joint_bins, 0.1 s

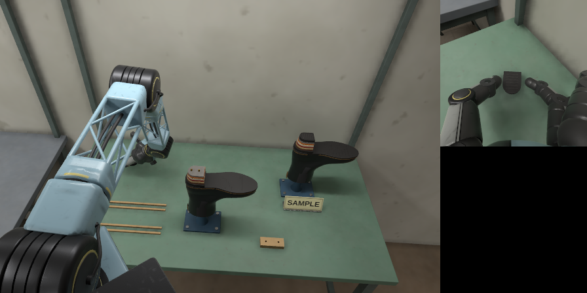R joints 42 83 3 75 -83 -36 121, 797 -400 41, 69 22 -69, 30 -95 0, 47, tips 0 -36 176, 30 125 157, 0 34 178, -30 122 159. Torso joints 782. Base. Camera -291 -71 1151, 58 -44 -69, -58 -82 4

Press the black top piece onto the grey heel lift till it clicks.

128 130 128 126 128 128 128 46 128 131 128 128 128 128 128 125 128 128 128 128 128 128 128 128
